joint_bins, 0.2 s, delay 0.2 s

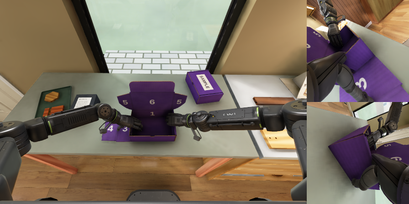R joints 72 43 -121 97 -20 -7 51, 481 -102 883, 50 7 -87, 1 100 9, 12, tips 11 24 103, 17 48 104, 3 50 104, -11 50 102, -23 56 92. L joints 52 45 -88 87 99 -40 -64, 444 128 865, 2 -1 -100, -2 100 -1, 81, tips 13 22 96, 18 -99 97, 4 -104 97, -10 -98 98, -24 -99 77. Torso joints 858. Base. Head 0 52. Camera 124 -1 1522, 62 0 -79, 0 -100 0

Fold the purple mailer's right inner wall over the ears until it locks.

153 114 101 128 151 135 138 197 128 119 128 129 137 128 128 138 128 128 139 128 129 134 127 128 128 128 128 128 128 128 255 128 128 128 128 128 128 128 128 128 128 128 128 128 128 128 128 128 128 128 128 128
